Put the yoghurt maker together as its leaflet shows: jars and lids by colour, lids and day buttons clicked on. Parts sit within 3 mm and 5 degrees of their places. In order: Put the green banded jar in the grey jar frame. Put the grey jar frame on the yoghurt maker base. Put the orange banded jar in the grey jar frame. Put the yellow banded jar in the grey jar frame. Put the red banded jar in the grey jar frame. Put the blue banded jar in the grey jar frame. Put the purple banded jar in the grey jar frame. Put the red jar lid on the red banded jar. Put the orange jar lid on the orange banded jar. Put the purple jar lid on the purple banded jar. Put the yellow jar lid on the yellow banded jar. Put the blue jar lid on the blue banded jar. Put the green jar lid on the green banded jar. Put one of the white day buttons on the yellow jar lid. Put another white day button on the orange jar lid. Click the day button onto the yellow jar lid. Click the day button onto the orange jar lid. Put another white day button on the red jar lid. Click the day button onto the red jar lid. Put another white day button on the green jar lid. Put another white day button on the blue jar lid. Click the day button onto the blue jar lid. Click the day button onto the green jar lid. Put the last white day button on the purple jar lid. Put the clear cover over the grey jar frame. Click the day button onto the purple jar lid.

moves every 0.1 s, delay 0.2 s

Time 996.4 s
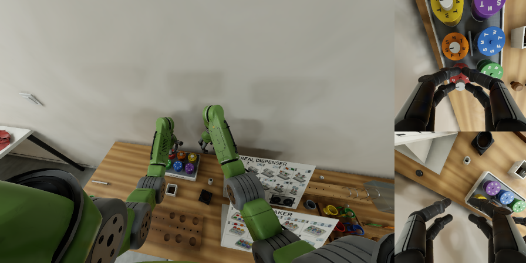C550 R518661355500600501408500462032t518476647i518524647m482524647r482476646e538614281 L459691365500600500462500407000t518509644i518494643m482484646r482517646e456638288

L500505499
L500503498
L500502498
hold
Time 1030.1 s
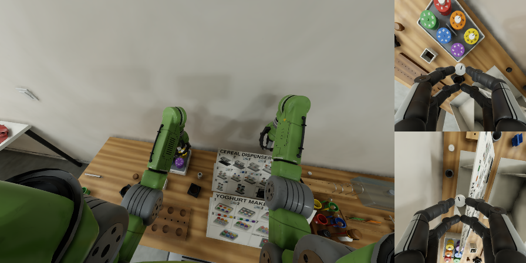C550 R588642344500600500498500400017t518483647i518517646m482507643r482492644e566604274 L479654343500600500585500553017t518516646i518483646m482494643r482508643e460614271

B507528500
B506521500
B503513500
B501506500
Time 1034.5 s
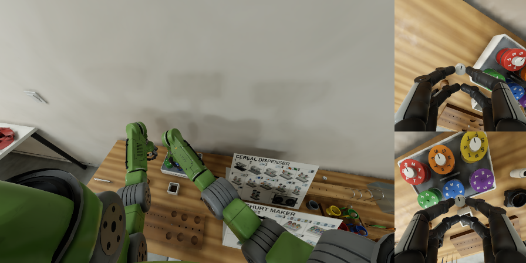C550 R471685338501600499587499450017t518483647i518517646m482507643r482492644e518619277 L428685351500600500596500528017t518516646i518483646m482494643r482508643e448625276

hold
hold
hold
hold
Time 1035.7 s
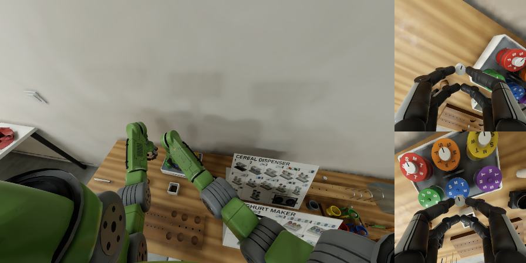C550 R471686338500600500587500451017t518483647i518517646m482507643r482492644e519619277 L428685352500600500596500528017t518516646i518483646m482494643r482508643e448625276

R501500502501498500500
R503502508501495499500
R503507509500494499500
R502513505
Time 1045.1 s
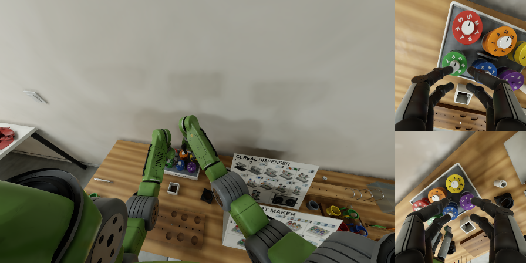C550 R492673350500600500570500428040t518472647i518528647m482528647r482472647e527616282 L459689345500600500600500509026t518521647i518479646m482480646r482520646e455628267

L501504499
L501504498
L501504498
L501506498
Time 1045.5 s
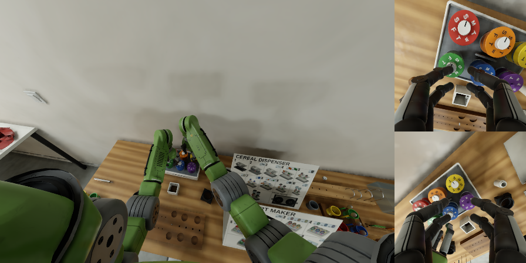C550 R492673350500600500570500428040t518472647i518528647m482528647r482472647e527616282 L460691345500600500600500509025t518521647i518479646m482480646r482520646e456629268

Li500499501
L501505498
hold
Li500499502
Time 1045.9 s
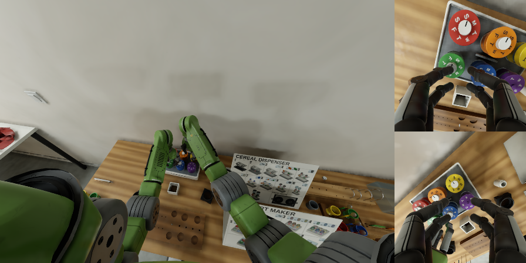C550 R492673351500600500570500428040t518472647i518528647m482528647r482472647e527616282 L460691346499600501600501509025t518521647i518480645m482480646r482520646e455629268

hold
L501505498
R501498499 L501504498t500501500i500497502m500498500r500502500
R504491497500502500500 L501501498i500497503
R509483494500504500500 L501496498499500499500i500496503
R517475488500508500500 L501489498499498499500
R525471480500510500500 L502482497500494499500
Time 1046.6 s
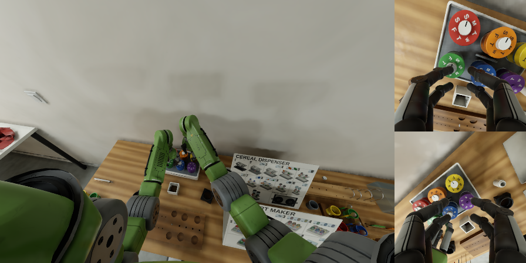C550 R493671350500600500568500427040t518472647i518528647m482528647r482472647e528616281 L460691345499600500600500509026t518521647i518479647m482478646r482522646e456629268

R532470471500512500500 L506478495500486500500i500500499
R537472464499514500500 L511478493500478500500i500502498
R538478459498515500500 L517480490500473500500
R535485458498514499500 L520482487499471500500
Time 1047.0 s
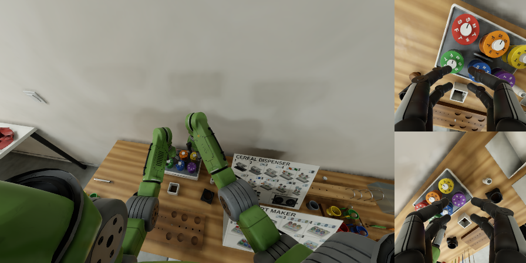C550 R504659341499600502557502418041t518472647i518528647m482528647r482472647e536615269 L461684344500600500597500523029t518522647i518477648m482478646r482522646e456627266

R526493467498510499500 L520481486499470500500
R518498477499507499500 L517481484500469500500
R518500477499507499500 L514481481500469500500
R520500474499508499500 L512481479499469500500
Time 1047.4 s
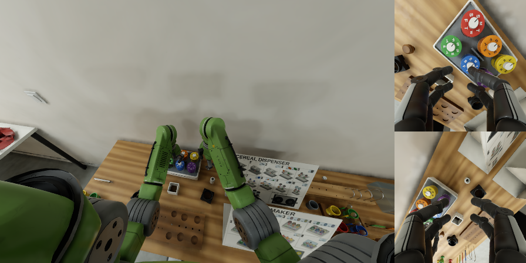C550 R515654328499600501543501410041t518472647i518528647m482528647r482472647e542615259 L468677340500600500583500556027t518522647i518478646m482478646r482522646e456627265

R515500480499506499500 L511479479499469500500
L510479481499470500500
L507484486499478500500
R500500500 L505489492499485500500
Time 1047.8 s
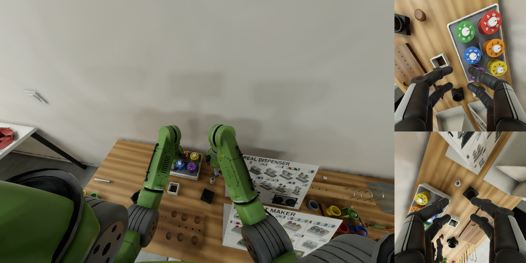C550 R522654319500600501533501406041t518472647i518528647m482528647r482472647e547616250 L474668331500600501545499589027t518522647i518478646m482478646r482522646e456625258

L505488493499485500500e500492497
L505486492500483500500e499490496
L504489493500488500500
hold
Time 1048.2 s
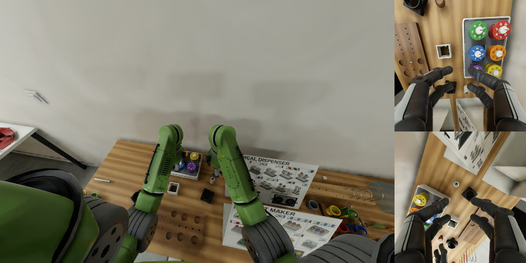C550 R522654319500600500533500406041t518472647i518528647m482528647r482472647e547616250 L476663328500600500524500597027t518522647i518478646m482478646r482522646e456624257

L500499498
hold
hold
hold
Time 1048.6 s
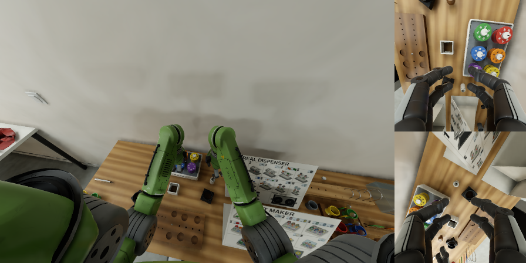C550 R522655319500600500533500406041t518472647i518528647m482528647r482472647e546617250 L477662327500600500513500599027t518522647i518478646m482478646r482522646e456623256

hold
R499500498
hold
R500500499
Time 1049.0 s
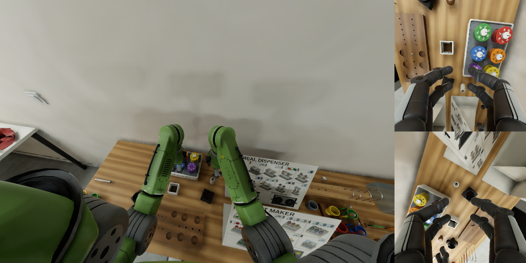C550 R522655319500600500533500406041t518472647i518528647m482528647r482472647e547617250 L477662326500600500514500599027t518522647i518478646m482478646r482522646e456623256

hold
hold
B500499500
B500496500
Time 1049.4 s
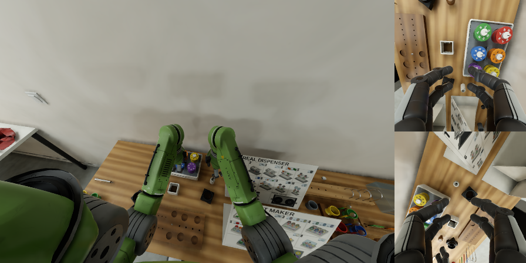C550 R522656319500600500533500406041t518472647i518528647m482528647r482472647e547617250 L477662327500600500514500599027t518522647i518478646m482478646r482522646e456623256

B500491500
B500486500
B501481500
B501477500
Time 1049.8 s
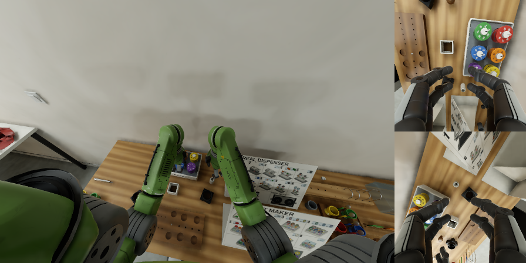C550 R523656319501600500533500406041t518472647i518528647m482528647r482472647e549617249 L477662326501600500514500599027t518522647i518478646m482478646r482522646e458623256

B501472500
B500467500
L500500499 B501463500
B501459500
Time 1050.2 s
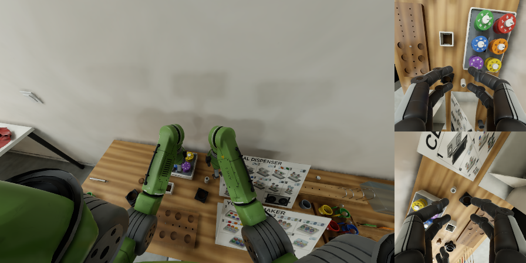C550 R523656319500600500533500406041t518472647i518528647m482528647r482472647e549617249 L477662326500600500514500599027t518522647i518478646m482478646r482522646e458623256

B501455500
B501451500
B501448500
B501445500
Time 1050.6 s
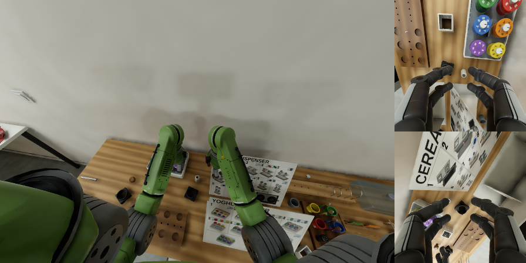C550 R523656319501600500533500406041t518472647i518528647m482528647r482472647e550617249 L477662327500600500514500599027t518522647i518478646m482478646r482522646e459623256

B501442500
B501438500
B501436500
B501434500
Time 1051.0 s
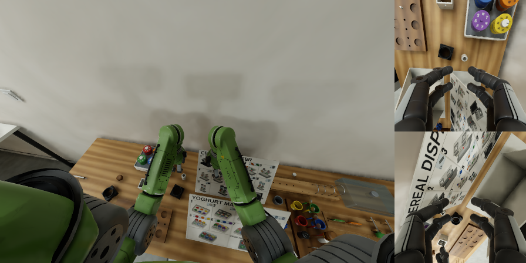C550 R522656319500600500533500406041t518472647i518528647m482528647r482472647e547617250 L477662327500600500514500599027t518522647i518478646m482478646r482522646e456623256

B502432500
B502430500
B502429500
B501428500
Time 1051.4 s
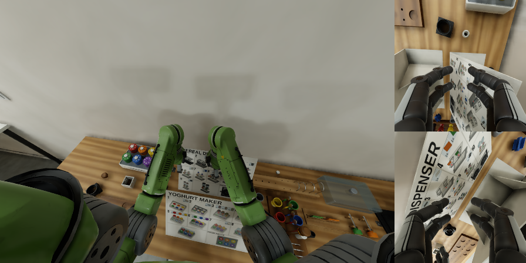C550 R522656319500600500533500406041t518472647i518528647m482528647r482472647e550617250 L477662327500600500514500599027t518522647i518478646m482478646r482522646e460623256

B501427500
B501427500
B502427500
L500499499 B502427500
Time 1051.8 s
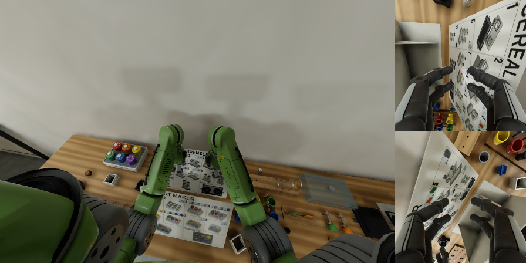C550 R522656319500600500533500406041t518472647i518528647m482528647r482472647e550617249 L477662327500600500514500599027t518522647i518478646m482478646r482522646e460623255

B502428500
B501429500
B501430500
B501432500
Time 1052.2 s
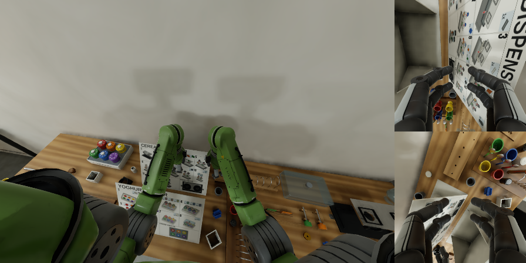C550 R522656319500600500533500406041t518472647i518528647m482528647r482472647e550617249 L476662327500600500514500599027t518522647i518478646m482478646r482522646e459623256

B502434500
B502436500
B501439500
B501442500
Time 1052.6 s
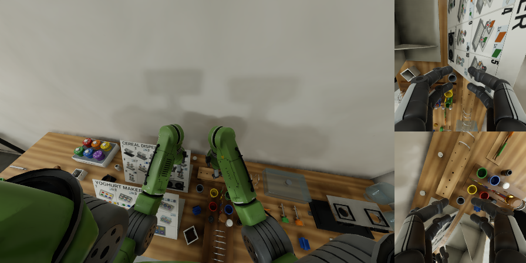C550 R522656319500600500533500406041t518472647i518528647m482528647r482472647e546617250 L476662327500600500514500599027t518522647i518478646m482478646r482522646e456623256

B501444500
B501447500
B501451500
B501455500
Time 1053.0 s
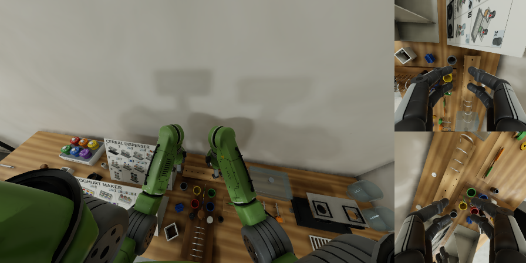C550 R522656319500600500533500406041t518472647i518528647m482528647r482472647e549617249 L476662327500600500514500599027t518522647i518478646m482478646r482522646e458623256

B501459500
B501463500
B501468500
B500472500
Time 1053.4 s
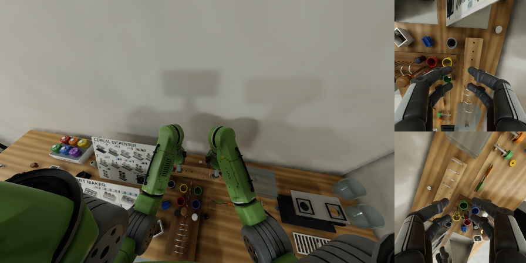C550 R522656319500600500533500406041t518472647i518528647m482528647r482472647e548617250 L476662327500600500514500599027t518522647i518478646m482478646r482522646e457623256

B500477500
B500481500
B501486500
B501491500
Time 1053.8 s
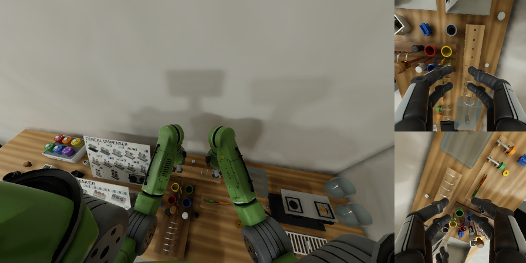C550 R522656319500600500533500406041t518472647i518528647m482528647r482472647e547617250 L476662327500600500514500599027t518522647i518478646m482478646r482522646e456623256

B500496500
hold
hold
hold
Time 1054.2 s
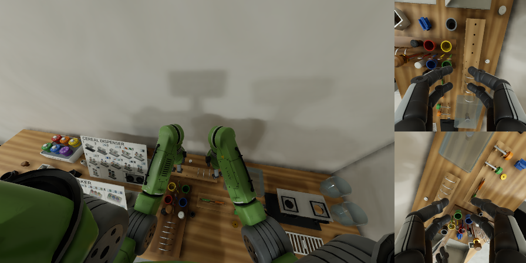C550 R522656319500600500533500406041t518472647i518528647m482528647r482472647e546617250 L476662327500600500514500599027t518522647i518478646m482478646r482522646e455623256

hold
hold
hold
hold
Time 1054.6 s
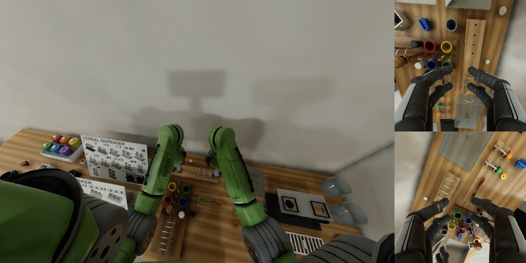C550 R522656319500600500533500406041t518472647i518528647m482528647r482472647e547617250 L477662327500600500514500599027t518522647i518478646m482478646r482522646e456623256

hold
hold
R505505500500502500500 L502502502500495500500
R513511502500504500500 L504507507500488500500e502501507
